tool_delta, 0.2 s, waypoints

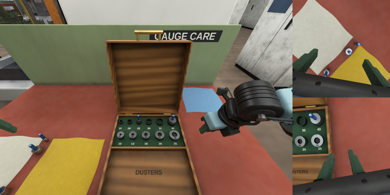R 235 365 230, -4 96 26, 99 -1 17, 34. L -531 341 186, -10 97 22, 88 -2 48, 110. Base. Head 0 41. Camera 517, 0 66 75, 100 0 0

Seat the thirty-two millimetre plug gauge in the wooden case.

R500500500 L495510522499500505500 B500500500
